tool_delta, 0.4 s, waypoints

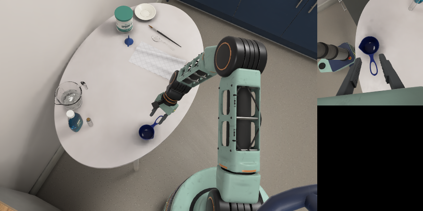R 65 1153 413, -39 84 -38, -71 -1 70, 42. Camera 1267, 6 92 38, 100 -7 0

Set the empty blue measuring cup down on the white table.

R512500475500501500538
